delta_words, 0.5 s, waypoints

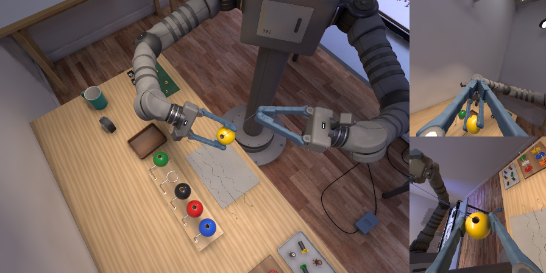R 42 741 356, 89 40 -23, -46 70 -55, 55. L 116 545 318, -96 -10 25, 26 -1 97, 0. Camera 1086, -3 90 43, 100 4 0

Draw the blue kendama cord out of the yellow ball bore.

R right 15 down 38 near 6 tipnear 20 ccw 9 tipleft 13 close 15 L left 25 up 55 away 17 tipnear 1 ccw 3 tipright 2
